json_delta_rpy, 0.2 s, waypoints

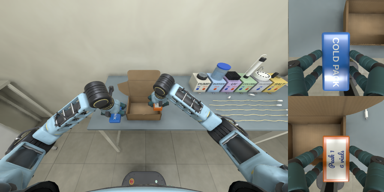R 494 -82 152, 32 -1 -95, 0 -100 1, 46, tips 19 -31 131, 19 32 131, -19 31 131, -19 -31 131. L 415 150 178, 32 0 -95, 0 -100 0, 51, tips 19 33 131, 19 -34 131, -19 -34 131, -19 33 131. Base. Head 0 48. Camera 134 0 617, 67 0 -74, 0 -100 0

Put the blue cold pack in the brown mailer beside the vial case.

{"right": {"position": {"x": 31.4, "y": 40.0, "z": -28.6}, "rotation": {"roll": 0.1, "pitch": -0.6, "yaw": 0.3}, "grip": 0.29, "thumb": {"thumb_x": 0.0, "thumb_y": 11.7, "thumb_z": -2.5}, "index": {"index_x": 0.0, "index_y": -19.2, "index_z": -4.6}, "middle": {"middle_x": 0.0, "middle_y": -19.1, "middle_z": -4.6}, "ring": {"ring_x": 0.0, "ring_y": 18.7, "ring_z": -4.8}}, "left": {"position": {"x": 10.3, "y": 2.9, "z": -0.7}, "rotation": {"roll": 0.0, "pitch": 0.1, "yaw": 0.0}, "grip": 0.32, "thumb": {"thumb_x": 0.0, "thumb_y": -11.3, "thumb_z": -1.8}, "index": {"index_x": 0.0, "index_y": 18.9, "index_z": -3.8}, "middle": {"middle_x": 0.0, "middle_y": 17.9, "middle_z": -3.7}, "ring": {"ring_x": 0.0, "ring_y": -17.5, "ring_z": -3.7}}, "base": {"forward": 0.0, "left": -0.1, "turn_left": 0.0}, "head": {"pan": -0.1, "tilt": 0.0}}
